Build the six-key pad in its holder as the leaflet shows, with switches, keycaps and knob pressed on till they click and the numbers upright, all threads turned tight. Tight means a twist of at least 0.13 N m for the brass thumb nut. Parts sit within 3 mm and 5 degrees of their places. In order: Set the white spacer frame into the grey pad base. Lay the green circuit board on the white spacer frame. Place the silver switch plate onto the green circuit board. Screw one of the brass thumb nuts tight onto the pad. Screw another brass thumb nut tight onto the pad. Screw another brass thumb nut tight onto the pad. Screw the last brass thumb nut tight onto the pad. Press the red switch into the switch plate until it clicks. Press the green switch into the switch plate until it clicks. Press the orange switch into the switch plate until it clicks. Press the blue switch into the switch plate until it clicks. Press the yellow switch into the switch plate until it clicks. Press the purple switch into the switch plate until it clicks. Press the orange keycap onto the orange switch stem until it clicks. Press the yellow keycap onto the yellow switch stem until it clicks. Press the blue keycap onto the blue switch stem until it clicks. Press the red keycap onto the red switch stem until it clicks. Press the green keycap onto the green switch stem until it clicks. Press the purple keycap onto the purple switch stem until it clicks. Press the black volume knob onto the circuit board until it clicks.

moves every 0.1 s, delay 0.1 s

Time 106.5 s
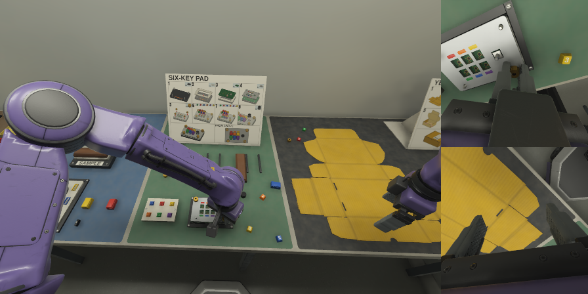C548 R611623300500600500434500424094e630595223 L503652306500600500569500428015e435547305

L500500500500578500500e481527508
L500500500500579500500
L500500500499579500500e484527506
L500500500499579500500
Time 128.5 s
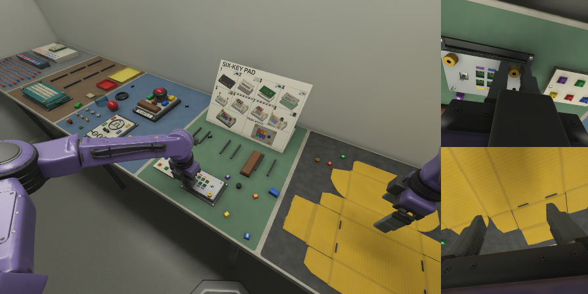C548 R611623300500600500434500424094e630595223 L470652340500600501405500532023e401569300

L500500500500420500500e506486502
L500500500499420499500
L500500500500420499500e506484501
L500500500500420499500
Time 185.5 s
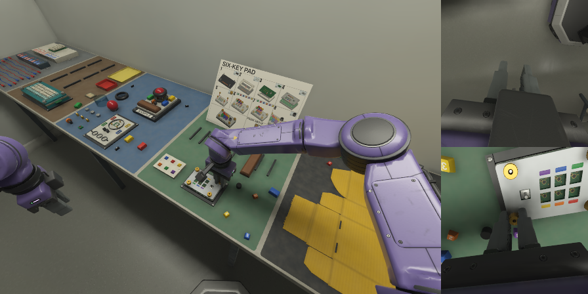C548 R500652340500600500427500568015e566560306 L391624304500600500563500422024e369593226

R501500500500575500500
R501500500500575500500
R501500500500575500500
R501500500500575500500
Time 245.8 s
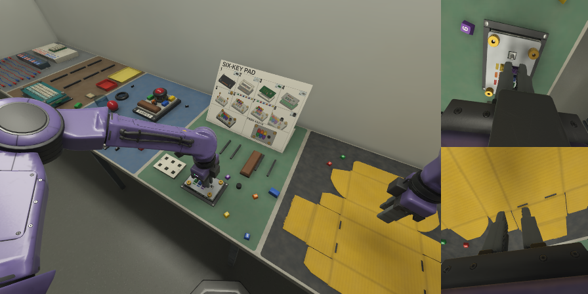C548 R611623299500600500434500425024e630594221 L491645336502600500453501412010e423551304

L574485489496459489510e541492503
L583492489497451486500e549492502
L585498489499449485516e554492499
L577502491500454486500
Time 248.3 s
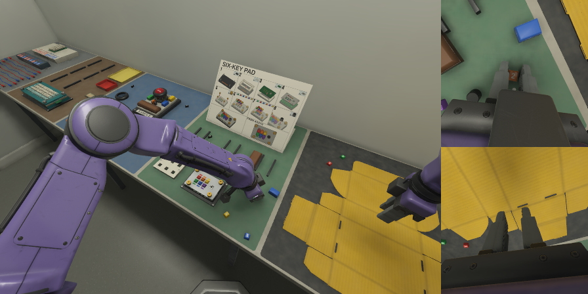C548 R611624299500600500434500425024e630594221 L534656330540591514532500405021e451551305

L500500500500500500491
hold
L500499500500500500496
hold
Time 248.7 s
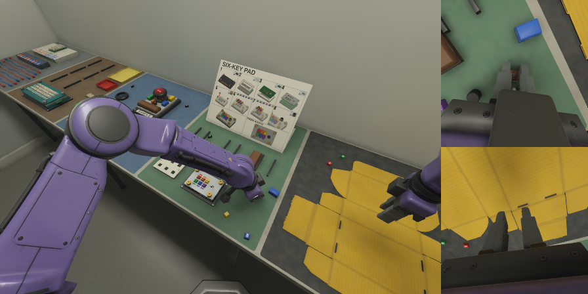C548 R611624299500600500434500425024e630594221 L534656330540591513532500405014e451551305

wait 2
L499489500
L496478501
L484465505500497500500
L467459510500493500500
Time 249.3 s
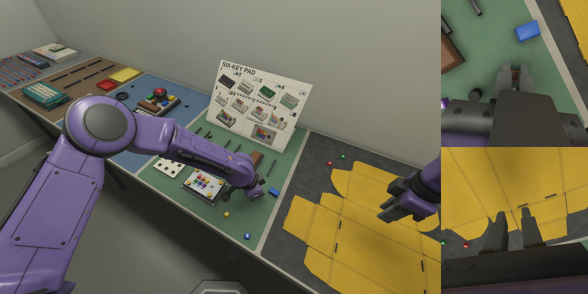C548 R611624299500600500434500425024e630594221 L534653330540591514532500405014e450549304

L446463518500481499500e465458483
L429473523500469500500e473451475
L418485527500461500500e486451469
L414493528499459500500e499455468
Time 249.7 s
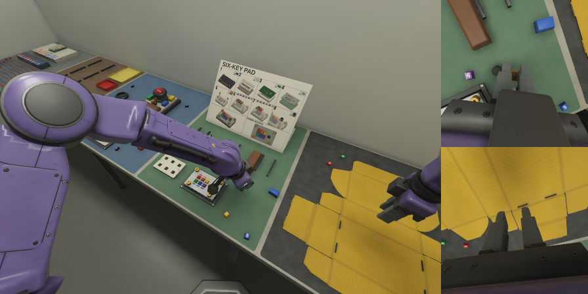C548 R611624299500600500434500425024e630594221 L520642335538590520546500411014e441537300

L418500527500461500500e510464471
L426504524500466500500e518474476
L441508519500476500500e516486486
L457511514e510496495
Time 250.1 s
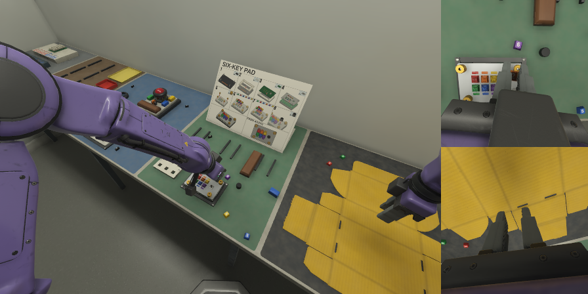C548 R611624299500600500434500425024e630594221 L492641344525590534581500441014e443524290

L475509508500494501500e504500500
L487506504e502501501
hold
hold
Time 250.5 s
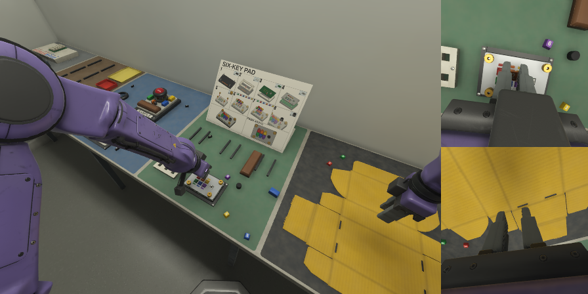C548 R611623299500600500434500425024e630594221 L484644347522591536585500448014e444524290

hold
hold
L500505500
L500510500
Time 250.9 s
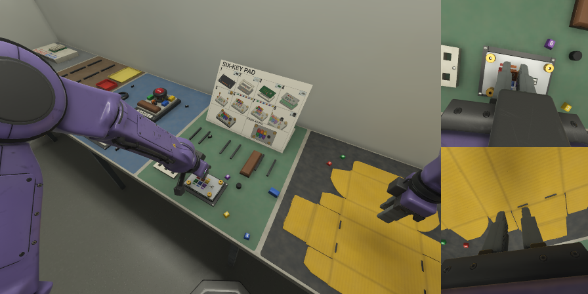C548 R611624299500600500434500425024e630594221 L484644347522591536585500448014e444524290

L500513500
L500512500
L500508500
hold
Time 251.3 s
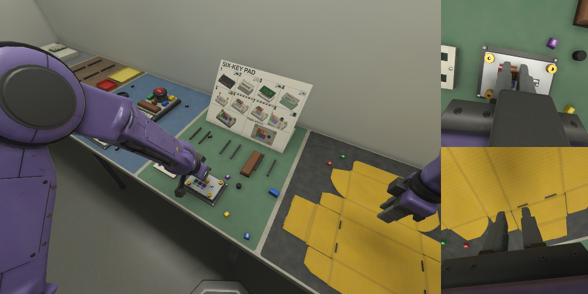C548 R611624299500600500434500425024e630594221 L484648347522591536585500448014e450526290

L499502500
hold
hold
L500500500
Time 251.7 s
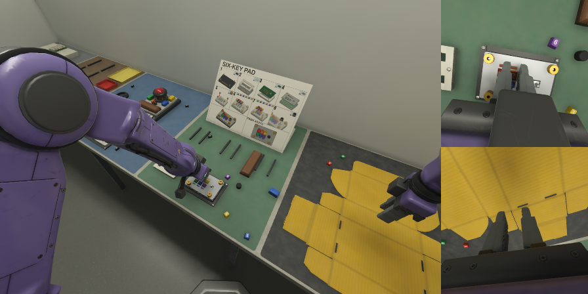C548 R611624299500600500434500425024e630594221 L484648347522591536585500448014e452526290

L500500500500501500510
L500500500500501499505
hold
L500500500500500500500
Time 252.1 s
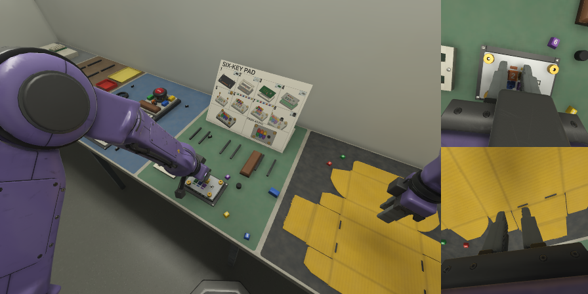C548 R611624299500600500434500425024e630594221 L484648347522591536585500447019e451526290

L500499500
L501494501500499500500
L501489502
L501490502
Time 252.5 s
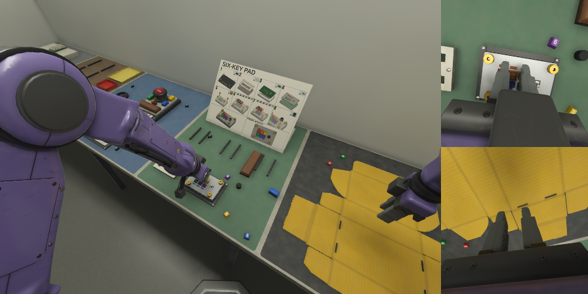C548 R611624299500600500434500425024e630594221 L484648347522591536585500447019e449525290

L500494501500499500481
L500499500
L500502500
L500508500
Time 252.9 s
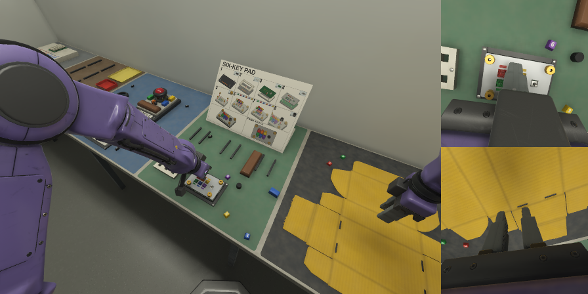C548 R611623299500600500434500425024e630594221 L484646347522591536586500448000e447525290

L500514501
L500516500
L500515500
hold
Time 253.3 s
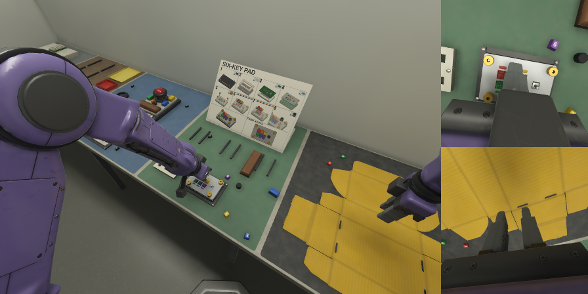C548 R611623299500600500434500425024e630594222 L484648348522590537586500448000e453526290

L499512500
hold
hold
hold
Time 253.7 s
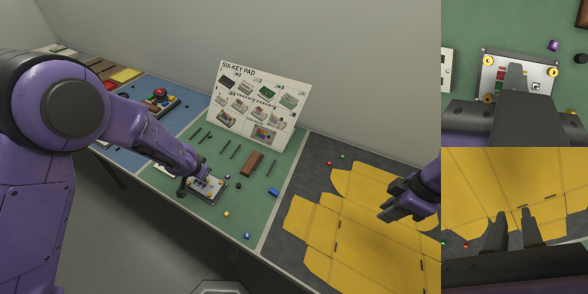C548 R611624300500600501434500425024e630594222 L484649348522590538586500448000e455527291

L499501499
L500491498498501501500
L505481491499504501500
L510474483499509500500
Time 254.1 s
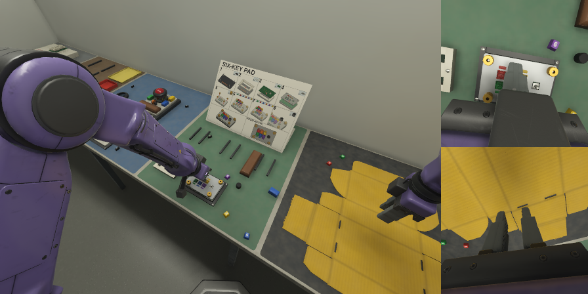C548 R611624299500600500434500425024e630594221 L484648347522591536585500448000e449525290

L514477478500525501500
L515485478499541502500
L513493481499556503500
L509496482499565503500
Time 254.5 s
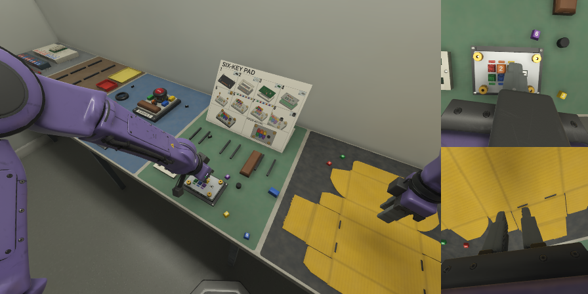C548 R611624300500600501434500425024e629594222 L489641341529591528568501426000e423531295

L507497480500570503500
L509497476500572503500
L510498473500573503500
L511499472499573504510e505538516
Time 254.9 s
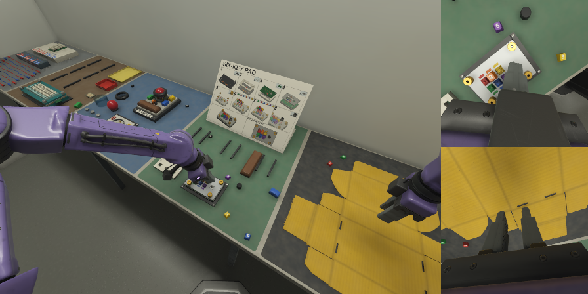C548 R611623299500600500434500425024e630594221 L492641334537593502500502400000e407550299

L510500472500574503507e517531517
L509500473501574502504e525524517
L508500474502574501500e528518515
L509500475503573501506e531515514
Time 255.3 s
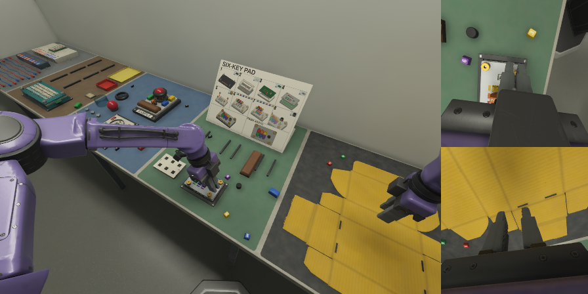C548 R611623299500600500434500425024e630594221 L495640325524594477428501431010e413559304

L508501477504573500500
L507502480504572500506
L505502483504572500500e532511509
L505502485504572500504
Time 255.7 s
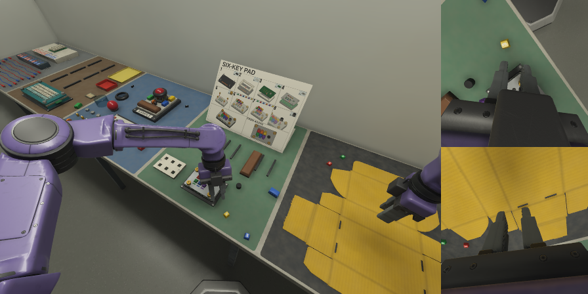C548 R611624299500600500434500425024e630594221 L497641318501595470400502503022e423563307

L505503487504567500500
L506504487503560500500
L507508486503543500500
L509513484502525500500e515512503
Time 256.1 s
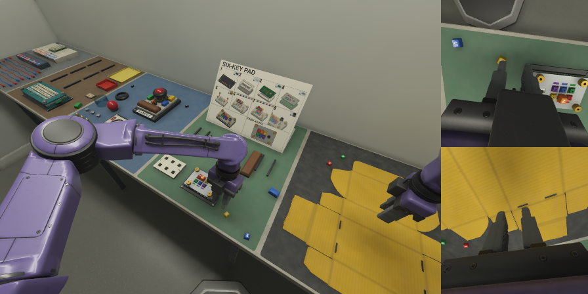C548 R611624299500600500434500425024e630594221 L499642314484596479423501563026e429564309

L508513486
L505509491500503500500
hold
hold
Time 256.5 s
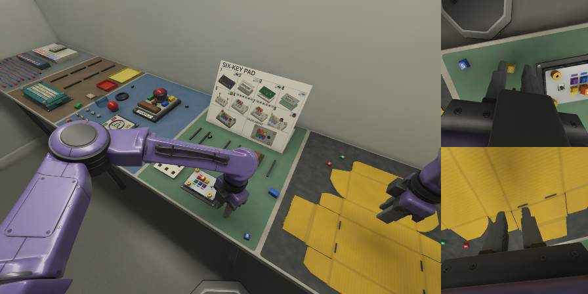C548 R611624299500600500434500425024e630594221 L502646310480597484438500579026e433568309

hold
L500508500496501505500
L501516501493503509500
L501522502491503512500
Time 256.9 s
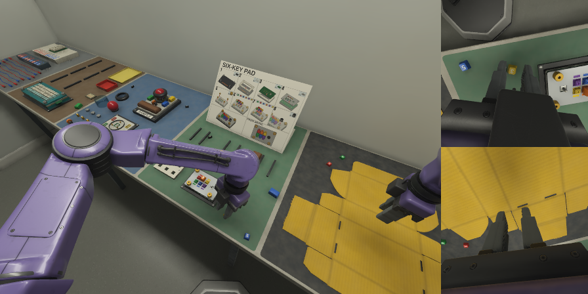C548 R611624299500600500434500425024e630594221 L502648310476595481439500579026e436569310

L502522502492503511500
L501520501
L500518500
L499513500
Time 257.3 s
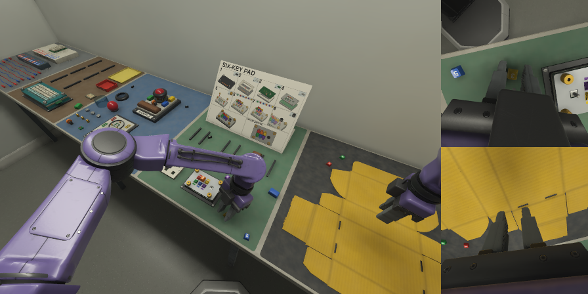C548 R611624299500600500434500425024e629594221 L502655310466591475441500581026e444574309

hold
L500503500500500500500
L500501500500500500494
L500500500
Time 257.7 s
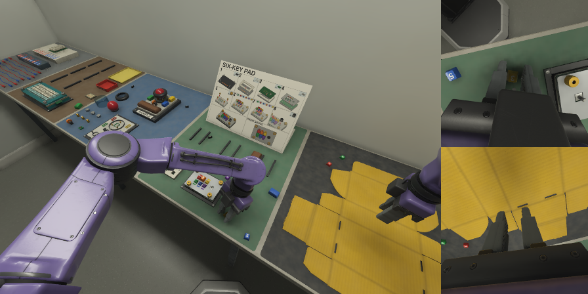C548 R611624299500600500434500425024e630594221 L502657310466591475441500581026e444575309

hold
hold
hold
hold
hold
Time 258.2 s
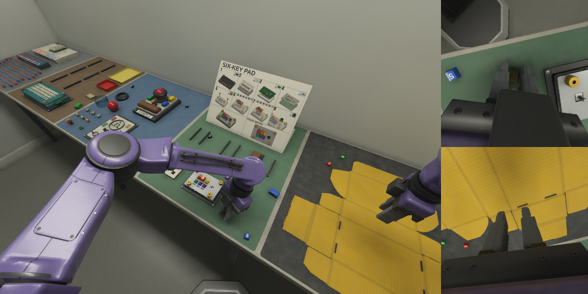C548 R611624299500600500434500425024e630594221 L502657310466591475441500581020e444575309

hold
L500500500500500500491
hold
hold
hold
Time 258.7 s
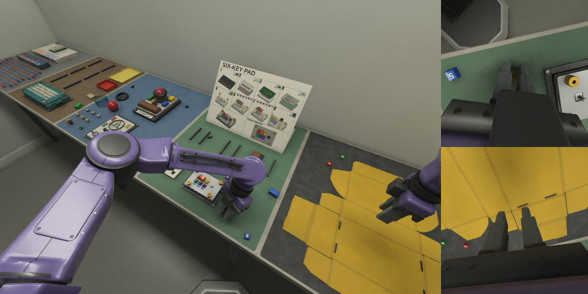C548 R611624299500600500434500425024e630594221 L502657310466591475441500581014e444575309

L500489500500500500496
L499478502
L493464512500497500500e488480500
L486457523500493500500
L475462541499485500500
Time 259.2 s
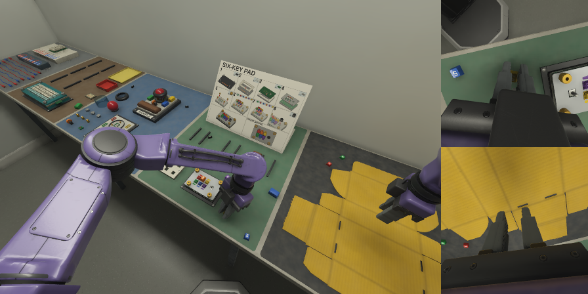C548 R611624299500600500434500425024e630594221 L502651311466591476441500581014e443571310

L467473555499477500500
L463488561499472500500
L465498559500472500500
L471507547500479501500
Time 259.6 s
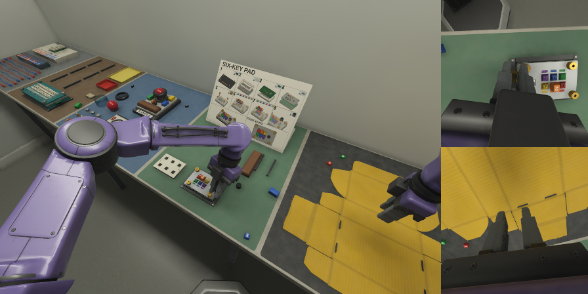C548 R611623299500600500434500425024e630594221 L492641328474591467423501564014e435566309

L479511534e497514501
L488511519
L495507509501499500500
hold
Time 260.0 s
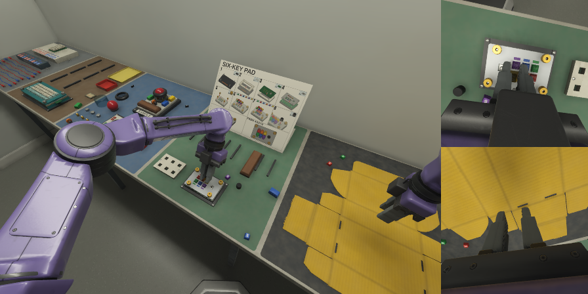C548 R611624299500600500434500425024e630594221 L485644339478590463414500552014e434569309

hold
hold
L500505500
L500510499
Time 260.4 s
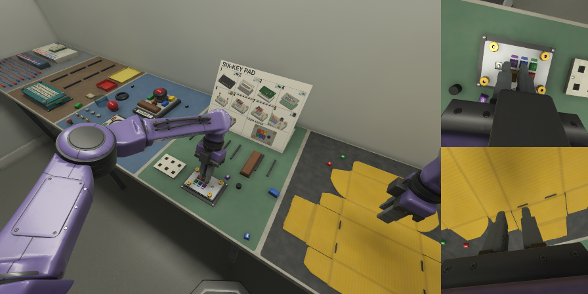C548 R611624299500600500434500425024e630594221 L485645340478591464415500552014e434570310

L500513499
L500512500
L500508500
hold
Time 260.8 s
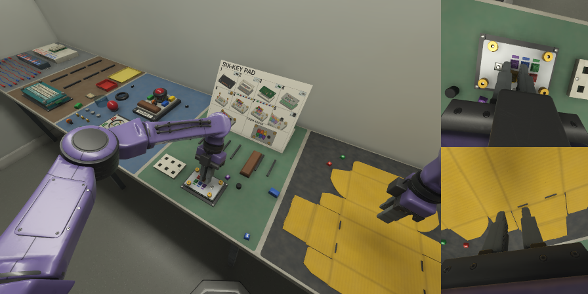C548 R611624299500600500434500425024e630594221 L485648339478591464415500552014e435572310

hold
hold
hold
L500501500500500500510
L500500500500500500506
